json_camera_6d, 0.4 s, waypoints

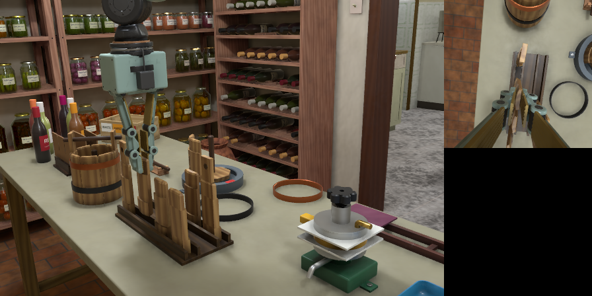R -181 30 970, 3 96 28, 80 -20 57, 11. Base. Camera 1243, -4 -96 -28
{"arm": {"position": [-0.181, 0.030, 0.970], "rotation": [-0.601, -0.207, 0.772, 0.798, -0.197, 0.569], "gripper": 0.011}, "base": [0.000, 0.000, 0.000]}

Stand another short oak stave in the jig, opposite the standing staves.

{"arm": {"position": [-0.144, -0.029, 1.004], "rotation": [-0.874, -0.105, 0.475, 0.485, -0.261, 0.835], "gripper": 0.000}, "base": [0.000, 0.000, 0.000]}
